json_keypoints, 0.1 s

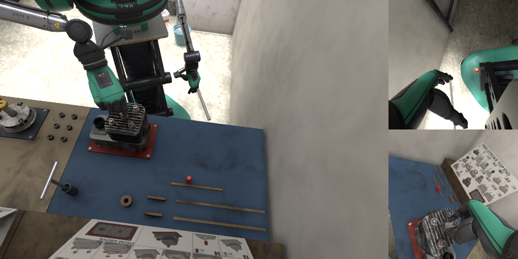R 410 -93 989, -2 -1 -100, 98 20 -2, 8, tips 16 31 124, 16 63 125, 6 45 63, -10 42 56, -22 42 51. L 73 212 636, -59 -27 -76, -63 -43 65, 96, tips 15 12 123, 21 -106 124, 4 -106 125, -13 -107 122, -28 -104 102. Base. Camera 811 -29 1522, -44 20 -87, 31 95 6
{"right": {"points": [412.6, -91.9, 1109.3, 396.5, -96.2, 989.6, 423.8, -90.5, 989.0], "thumb": [16.1, 30.9, 124.2], "index": [16.3, 62.6, 125.3], "middle": [6.3, 44.9, 62.5], "ring": [-10.4, 42.1, 56.1], "little": [-22.0, 41.8, 51.1]}, "left": {"points": [144.8, 244.5, 726.6, 37.0, 187.1, 673.1, 109.8, 237.4, 598.1], "thumb": [15.1, 12.0, 123.1], "index": [21.1, -105.7, 124.2], "middle": [4.0, -106.2, 125.3], "ring": [-12.6, -106.9, 121.5], "little": [-28.1, -104.4, 102.2]}, "base": [0.0, 0.0, 0.000]}

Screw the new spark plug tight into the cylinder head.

{"right": {"points": [412.0, -92.1, 1110.0, 399.0, -101.4, 990.3, 421.7, -85.4, 989.8], "thumb": [16.3, 30.5, 124.3], "index": [15.3, 63.6, 125.2], "middle": [6.3, 43.9, 67.5], "ring": [-10.4, 42.1, 59.1], "little": [-21.0, 39.8, 54.2]}, "left": {"points": [144.8, 244.7, 726.6, 37.0, 187.3, 673.1, 109.7, 237.6, 598.2]}, "base": [0.0, -0.1, 0.000]}
